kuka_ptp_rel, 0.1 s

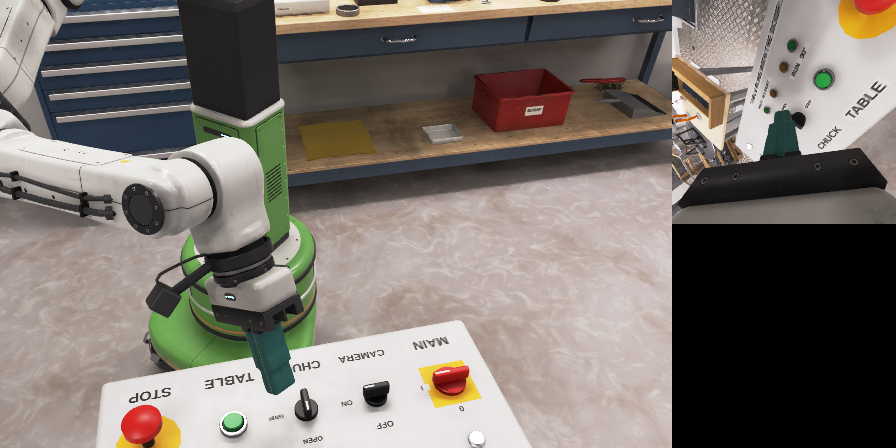R joints -33 76 -76 65 -123 72 106, 605 648 359, 20 43 -88, -12 -88 -46, 0. Torso joints 532. Camera 900 901 864, -68 -42 -61, -53 85 0

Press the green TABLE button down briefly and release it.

PTP_REL {A1 1.73, A2 -0.36, A3 -0.91, A4 0.61, A5 0.35, A6 -0.57, A7 -3.99}
